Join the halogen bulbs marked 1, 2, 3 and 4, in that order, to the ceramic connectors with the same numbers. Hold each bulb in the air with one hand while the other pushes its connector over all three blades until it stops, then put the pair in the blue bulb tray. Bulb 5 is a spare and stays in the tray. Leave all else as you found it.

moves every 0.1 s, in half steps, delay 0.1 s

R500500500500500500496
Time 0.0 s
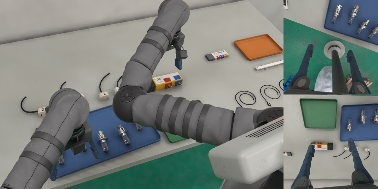C546 R537717484500600500417500445124e508674409 L471724391500600500583500555124e450671310

R502494508508494486500 L498508503506502501500
R503486523520484465491 L495520509515504506500
R504474537534468436500 L489534515528506511500
R507464548544452410493 L485540522541508516484
R504456550549440394500e555670439 L482542527548508520500
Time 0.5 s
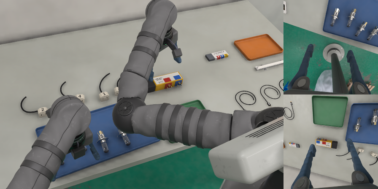C546 R538714488522597513426525437110e508681405 L470728392496599510585498553119e449675308

R499454546548432387493e593694454 L481538529553510523472
R494456535539428382500e611688459 L480534530557510525500
R490456526531428380492 L479528529559510526462
R482454515524430376500 L478524531558510528500
R481454510519434373492 L477522533558510528468
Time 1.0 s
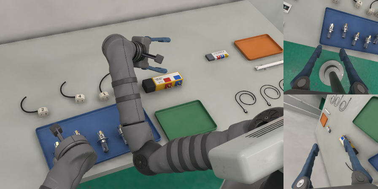C546 R537703497566539564517576437093e529721392 L465736399481584551589493545054e453701289

R476456502512438369500 L476520535557508530500
R474456497509444367492 L476518535558508531493
R471456490511452364500 L475516536557506533500
R468456487513460363492 L472516537557506533500
R464458482519466361500 L473516540550506529500
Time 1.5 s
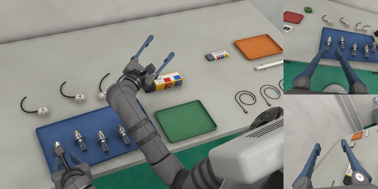C546 R532694496541477588590523464069e561742386 L459740407470552580592496538032e463717274

R462462478525472362493 L473516540543506526500
R461464476533476365500 L476514535530504520500
R460468473539480370493 L482512527
R460474473544484378500 L488508516
R459480475549486385495 L495504509
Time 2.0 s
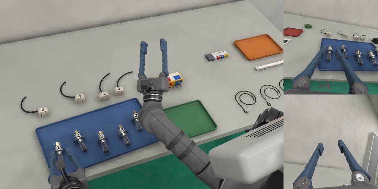C546 R524687491486443581577442474055e600746393 L455743413467531589594500535032e470724272

R460486477554488397500
R458488481555490407496
R458494485557490420500
R457496487557492431500
R458502490559492441500
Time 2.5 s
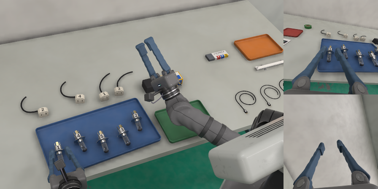C546 R516685487444440558535420452046e623736408 L454743414467531589594500535032e470725272

R457504491559494453500
R458508492560492463500
R458510492559490469500
R460512493560488472500
R463514493559488476500
